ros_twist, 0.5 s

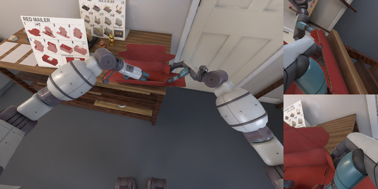R 713 -165 824, 7 81 -58, 100 -8 0, 73, tips 19 8 155, 29 110 158, 6 93 153. L 682 51 800, 40 -8 -91, 10 99 -4, 102, tips 15 2 153, 28 -122 155, 6 -119 154. Base. Camera 212 2 1346, 54 2 -84, 3 -100 0

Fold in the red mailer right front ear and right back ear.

right_twist: {linear: {x: -0.004, y: 0.013, z: 0.001}, angular: {x: 0.00, y: 0.00, z: 0.00}}
right_gripper: {position: 0.044}
right_thumb: {thumb_x: 0.003, thumb_y: 0.003, thumb_z: -0.003}
right_index: {index_x: 0.001, index_y: -0.006, index_z: -0.003}
right_middle: {middle_x: 0.000, middle_y: -0.017, middle_z: 0.001}
left_twist: {linear: {x: 0.000, y: 0.000, z: 0.000}, angular: {x: 0.00, y: 0.00, z: 0.00}}
left_gripper: {position: 0.103}
left_thumb: {thumb_x: 0.000, thumb_y: 0.000, thumb_z: 0.000}
left_index: {index_x: 0.000, index_y: 0.000, index_z: 0.000}
left_middle: {middle_x: 0.000, middle_y: 0.000, middle_z: 0.000}
cmd_vel: {linear: {x: 0.000, y: 0.000}, angular: {z: 0.000}}
